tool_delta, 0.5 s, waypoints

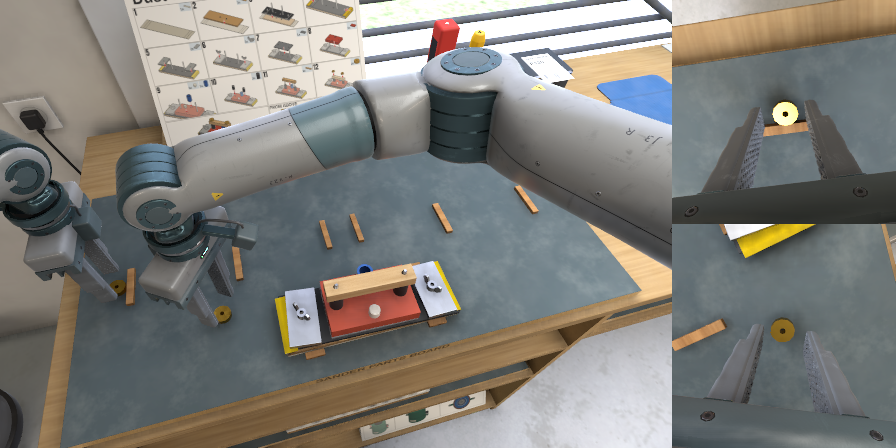R -182 565 281, 1 100 -1, -30 0 -95, 42. L -371 578 328, 0 100 0, -26 0 96, 43. Base. Camera 632, 0 79 61, 100 0 0

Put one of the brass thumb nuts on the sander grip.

R501498533500499501500 L498500520500500500500 B500500500
